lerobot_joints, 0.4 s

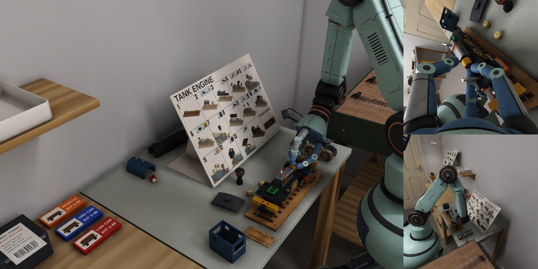R joints 52 25 140 59 66 5, 242 -59 89, 31 76 -57, -22 -53 -82, 18, tips 0 -33 147, 6 5 146, -9 5 148. Torso joints 243. Base. Camera 243 879 744, 24 -82 -52, -96 -26 -3
{"j1.pos": 51.7, "j2.pos": 25.0, "j3.pos": 140.0, "j4.pos": 59.3, "j5.pos": 66.1, "j6.pos": 5.3, "grip.pos": 13, "thumb_x.pos": 0.0, "thumb_y.pos": -33.3, "thumb_z.pos": 147.0, "index_x.pos": 5.6, "index_y.pos": 5.4, "index_z.pos": 146.4, "middle_x.pos": -8.8, "middle_y.pos": 4.9, "middle_z.pos": 148.2, "t1.pos": 242.9, "forward.pos": 0.0, "left.pos": 0.0, "turn_left.pos": 0.0}

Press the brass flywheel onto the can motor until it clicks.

{"j1.pos": 57.8, "j2.pos": 23.4, "j3.pos": 136.4, "j4.pos": 52.0, "j5.pos": 70.2, "j6.pos": 7.5, "grip.pos": 11, "thumb_x.pos": 0.0, "thumb_y.pos": -33.5, "thumb_z.pos": 147.0, "index_x.pos": 6.3, "index_y.pos": 2.5, "index_z.pos": 146.2, "middle_x.pos": -6.3, "middle_y.pos": 2.9, "middle_z.pos": 145.2, "t1.pos": 243.0, "forward.pos": -0.2, "left.pos": -0.3, "turn_left.pos": 0.0}
